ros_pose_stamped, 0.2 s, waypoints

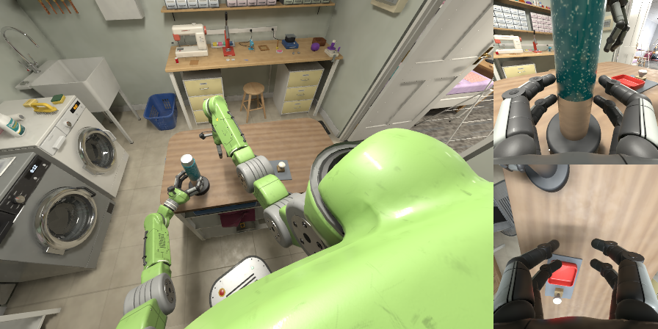R 611 -248 179, 0 0 -100, 95 -30 0, 47, tips 18 -32 147, 18 32 146, -18 32 146, -18 -32 146. L 594 -66 117, 49 -87 0, -87 -49 0, 65, tips 18 42 147, 18 -39 146, -18 -39 146, -18 38 146. Base. Head -34 54. Camera 95 -41 816, 48 -33 -81, -56 -83 0
right_pose: {position: {x: 0.6110, y: -0.2482, z: 0.1788}, orientation: {x: 0.807, y: 0.590, z: 0.001, w: 0.000}}
right_gripper: {position: 0.0475}
right_thumb: {thumb_x: 0.0184, thumb_y: -0.0319, thumb_z: 0.1466}
right_index: {index_x: 0.0184, index_y: 0.0316, index_z: 0.1464}
right_middle: {middle_x: -0.0184, middle_y: 0.0316, middle_z: 0.1464}
right_ring: {ring_x: -0.0184, ring_y: -0.0316, ring_z: 0.1464}
left_pose: {position: {x: 0.5943, y: -0.0665, z: 0.1170}, orientation: {x: 0.610, y: -0.358, z: 0.609, w: 0.359}}
left_gripper: {position: 0.0646}
left_thumb: {thumb_x: 0.0184, thumb_y: 0.0419, thumb_z: 0.1465}
left_index: {index_x: 0.0184, index_y: -0.0387, index_z: 0.1463}
left_middle: {middle_x: -0.0184, middle_y: -0.0388, middle_z: 0.1463}
left_ring: {ring_x: -0.0184, ring_y: 0.0382, ring_z: 0.1463}
base: {forward: 0.0000, left: 0.0000, turn_left: 0.000}
head: {pan: -0.597, tilt: 0.946}

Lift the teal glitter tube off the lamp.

right_pose: {position: {x: 0.6108, y: -0.2483, z: 0.1789}, orientation: {x: 0.807, y: 0.590, z: 0.001, w: 0.001}}
right_gripper: {position: 0.0473}
right_thumb: {thumb_x: 0.0184, thumb_y: -0.0311, thumb_z: 0.1458}
right_index: {index_x: 0.0184, index_y: 0.0320, index_z: 0.1465}
right_middle: {middle_x: -0.0184, middle_y: 0.0320, middle_z: 0.1465}
right_ring: {ring_x: -0.0184, ring_y: -0.0319, ring_z: 0.1464}
left_pose: {position: {x: 0.5944, y: -0.0667, z: 0.1171}, orientation: {x: 0.610, y: -0.358, z: 0.609, w: 0.359}}
left_gripper: {position: 0.0529}
left_thumb: {thumb_x: 0.0184, thumb_y: 0.0299, thumb_z: 0.1465}
left_index: {index_x: 0.0184, index_y: -0.0382, index_z: 0.1470}
left_middle: {middle_x: -0.0184, middle_y: -0.0385, middle_z: 0.1470}
left_ring: {ring_x: -0.0184, ring_y: 0.0381, ring_z: 0.1472}
base: {forward: 0.0000, left: -0.0001, turn_left: 0.000}
